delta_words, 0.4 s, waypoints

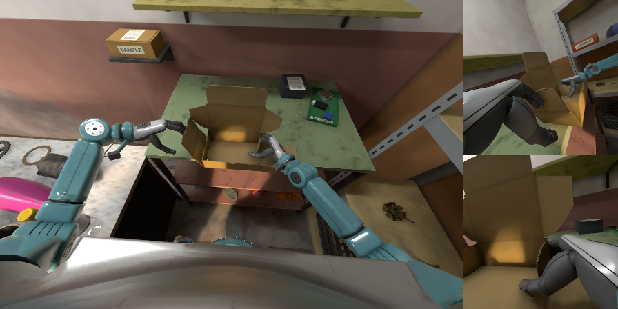R 93 522 377, -77 54 33, 20 -28 94, 57, tips 26 12 124, 22 85 125, 4 84 125. L -185 438 329, 60 79 -5, -67 47 -58, 57, tips 15 -10 124, 20 -80 126, 4 -84 125. Base. Head 4 57. Camera 1339, 0 84 54, 100 0 0

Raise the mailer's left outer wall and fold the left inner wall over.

R left 1 down 9 near 1 tipright 1 open 4t490496500i500498500m500500500 L right 29 up 5 away 11 tipaway 9 cw 14 tipleft 8 open 4t500500500i502492500m500500500 B500500500
